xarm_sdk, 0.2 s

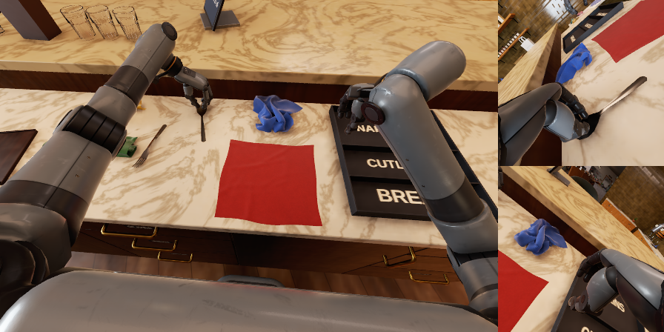R 535 -220 142, -1 0 -100, 100 1 -1, 41, tips 17 18 124, 26 75 124, 6 75 124, -15 75 121. L 702 232 31, 0 1 -100, -16 99 1, 6, tips 17 -35 123, 24 -57 125, 6 -58 125, -13 -52 121. Base. Head 5 56. Camera 121 6 510, 56 5 -83, 8 -100 0
right.set_servo_cartesian([534.6, -220.0, 141.8, -179.6, -0.2, 90.4])
right.set_gripper_position(359)
right.move_thumb(16.7, 18.2, 123.8)
right.move_index(26.1, 75.4, 124.4)
right.move_middle(5.6, 75.1, 124.5)
right.move_ring(-15.1, 75.2, 120.7)
left.set_servo_cartesian([701.7, 231.9, 31.4, 179.5, 0.3, -170.9])
left.set_gripper_position(55)
left.move_thumb(16.9, -34.9, 123.4)
left.move_index(24.4, -56.7, 124.5)
left.move_middle(5.6, -58.4, 124.7)
left.move_ring(-13.1, -52.5, 120.9)
base.move(0.0, 0.0, 0.0)
head.move(4.7, 55.8)

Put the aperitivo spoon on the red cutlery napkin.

right.set_servo_cartesian([534.7, -220.0, 141.7, -179.6, -0.2, 90.4])
right.set_gripper_position(355)
right.move_index(26.3, 75.4, 124.4)
right.move_ring(-14.7, 75.2, 120.7)
left.set_servo_cartesian([701.7, 232.0, 31.2, 179.5, 0.3, -171.0])
left.set_gripper_position(0)
left.move_thumb(16.9, -38.8, 123.5)
left.move_index(24.4, -51.7, 124.5)
left.move_middle(5.6, -53.4, 124.7)
left.move_ring(-13.4, -51.6, 120.8)
